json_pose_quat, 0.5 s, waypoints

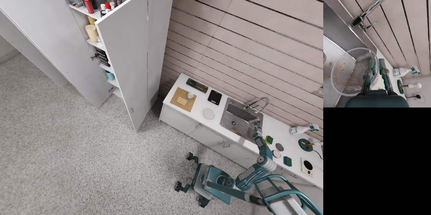R 783 -106 581, 97 -14 -20, 10 -51 86, 7. Base. Camera -198 834 1721, 44 12 -89, 48 -87 12
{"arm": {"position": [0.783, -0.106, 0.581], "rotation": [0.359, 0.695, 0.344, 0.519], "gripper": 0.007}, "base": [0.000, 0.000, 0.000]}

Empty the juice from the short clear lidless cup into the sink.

{"arm": {"position": [0.741, -0.165, 0.589], "rotation": [0.210, 0.804, 0.112, 0.544], "gripper": 0.000}}
